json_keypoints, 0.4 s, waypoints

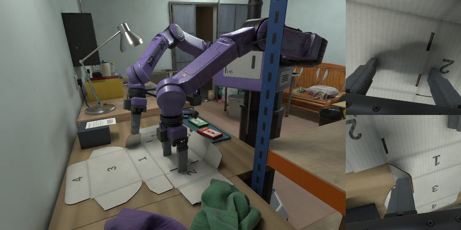R 673 -77 66, 29 16 -95, 19 96 22, 0. L 637 107 15, 1 0 -100, 19 98 0, 92. Base. Camera 933 506 340, -57 -75 -33, -78 62 -6
{"right": {"points": [638.3, -96.1, 179.6, 670.9, -86.9, 64.0, 674.7, -67.8, 68.3]}, "left": {"points": [635.7, 107.3, 134.7, 648.0, 161.9, 14.7, 626.2, 52.2, 14.7]}, "base": [0.0, 0.0, 0.000]}

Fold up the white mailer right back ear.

{"right": {"points": [643.5, -135.9, 209.7, 640.8, -154.3, 87.4, 652.3, -95.7, 93.0]}, "left": {"points": [636.1, 106.3, 117.6, 647.6, 161.1, -2.3, 625.5, 51.3, -2.4]}}
